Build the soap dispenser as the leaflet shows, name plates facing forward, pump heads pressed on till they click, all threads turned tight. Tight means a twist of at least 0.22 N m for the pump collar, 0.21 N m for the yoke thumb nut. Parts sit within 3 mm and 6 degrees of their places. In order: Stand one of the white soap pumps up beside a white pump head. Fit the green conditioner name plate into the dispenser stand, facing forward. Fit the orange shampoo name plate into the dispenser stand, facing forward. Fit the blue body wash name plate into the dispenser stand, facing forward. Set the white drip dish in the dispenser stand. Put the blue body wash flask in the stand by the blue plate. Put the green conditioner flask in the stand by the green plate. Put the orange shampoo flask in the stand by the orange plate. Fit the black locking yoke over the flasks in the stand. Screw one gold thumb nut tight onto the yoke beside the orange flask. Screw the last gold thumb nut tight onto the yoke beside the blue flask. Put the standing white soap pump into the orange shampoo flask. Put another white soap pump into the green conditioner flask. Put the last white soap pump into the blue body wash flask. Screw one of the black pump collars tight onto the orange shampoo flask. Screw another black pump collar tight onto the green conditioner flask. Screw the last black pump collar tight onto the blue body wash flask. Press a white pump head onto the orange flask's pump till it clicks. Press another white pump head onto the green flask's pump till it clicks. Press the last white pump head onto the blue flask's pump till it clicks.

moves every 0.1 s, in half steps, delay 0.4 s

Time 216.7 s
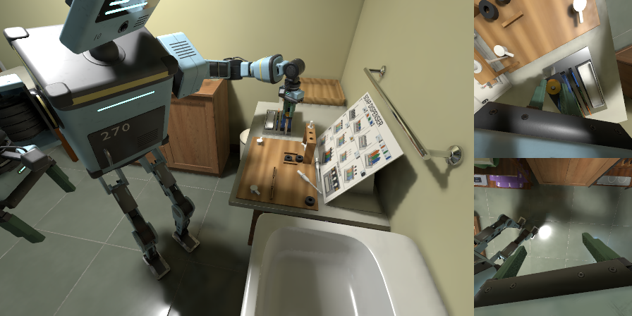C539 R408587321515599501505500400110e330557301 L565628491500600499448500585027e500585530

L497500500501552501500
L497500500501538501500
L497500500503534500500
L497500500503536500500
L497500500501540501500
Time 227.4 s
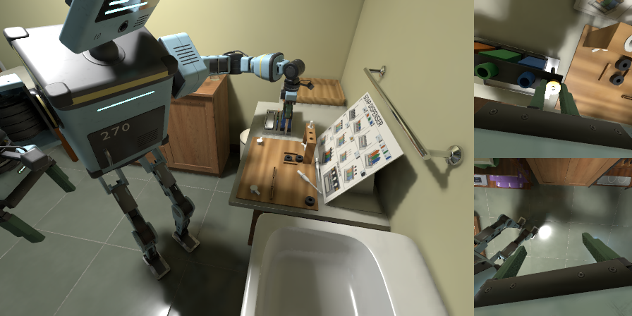C539 R408587321515599501505500400110e330557301 L565628491499600500468500405026e500578532

hold
hold
hold
L500500500500500500500
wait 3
L501500499500454500510
L500500497499408499500
L500502497499392499500
L500502500499392501500
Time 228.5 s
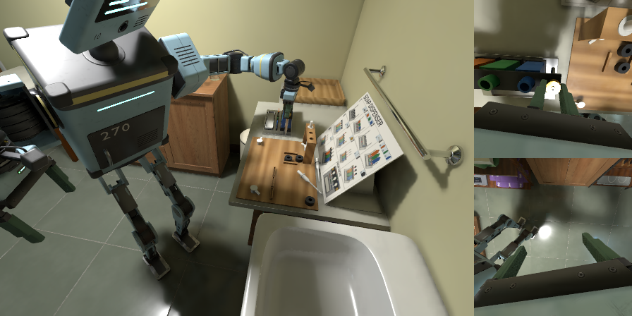C539 R408587321515599501505500400110e330557301 L565628491499600500464500407025e500578532

L501500501500392500500
L500500500500392500500e499498501
L500500500500392500500
L500498500500392500500
L501498499499394499500
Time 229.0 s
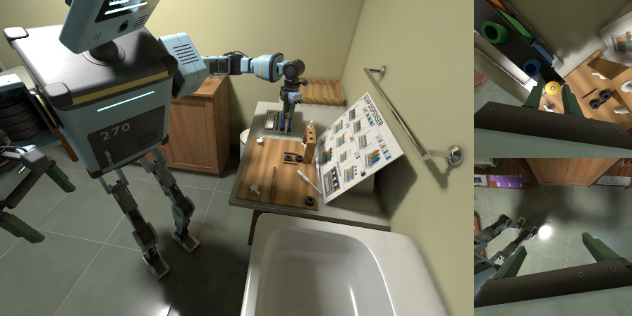C539 R408587321515599501505500400110e330557301 L565629491499600499555500416035e500580531

L500500500500392500500
L500500500499392501500
L500500500499392501500e501502499
L500500500500390500500
L500500500500392500500
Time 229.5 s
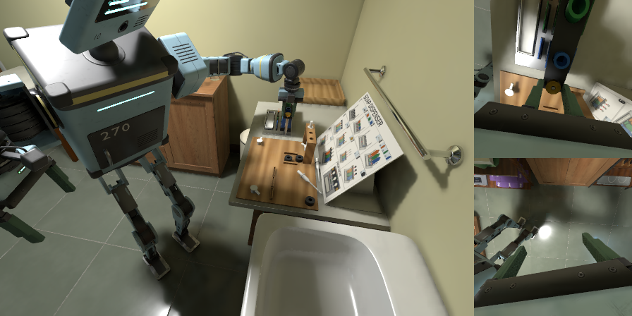C539 R408587321515599501505500400110e330557301 L565628491500600500600500503035e500581531

L500500500499392499500
L500500503499392499500
L499500501500392500500e500500500
L500500500500392500500
L500500500500392500500
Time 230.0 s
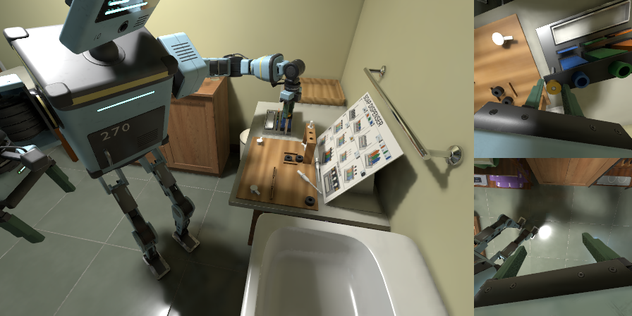C539 R408587321515599501505500400110e330557301 L565628491500600499550501587035e500583531

L500500500497392500500
L501500501499394499500
L501500501500394500500
L500500500499392501500
L500500500499392499500e500508497
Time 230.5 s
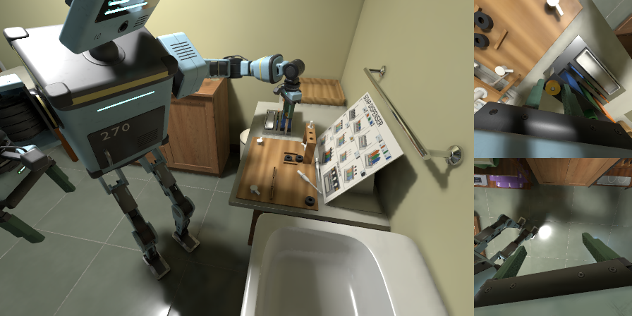C539 R408587321515599501505500400110e330557301 L565628491500600499452501588035e500585530

L500500500500392500500
L500500500500392500500
L500500500499392499500
L500500500499408499487
L500500500500482500500
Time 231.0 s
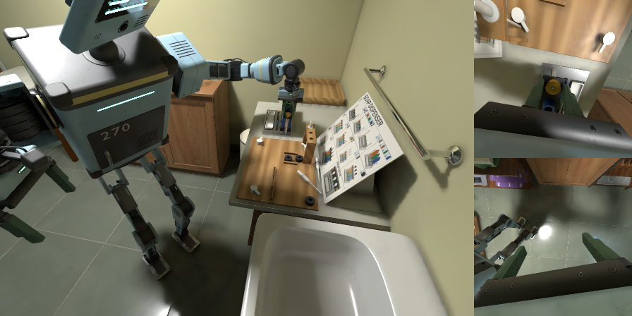C539 R408587321515599501505500400110e330557301 L565629491499600500400499505035e500587529

L500500500500562500500e500486506
L500500500500600500500
L500502500501610501500
L500502500503610500500
L500502500501608499500
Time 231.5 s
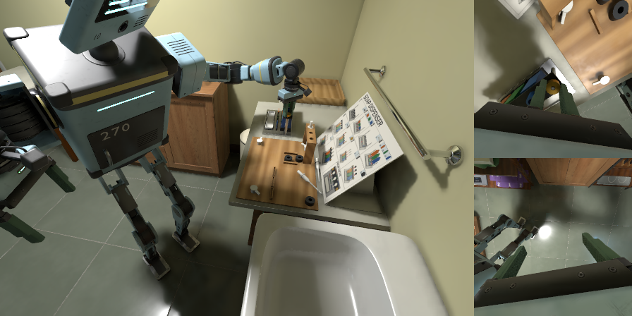C539 R408587321515599501505500400110e330557301 L565629491500600499405499470025e500589529

L500502500501608501500
L499502499501608501500e502486504
L499502499500608500500
L499502499500602500500
L499502499501578501500
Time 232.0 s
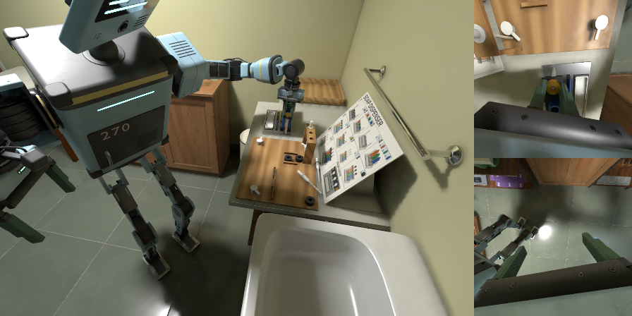C539 R408587321515599501505500400110e330557301 L565629491500600499425500566025e500586530

L499502499501550501500
L499502499500538500500
L499502499500536500500
L499502499500536500500e500492503
L499502499500540500500
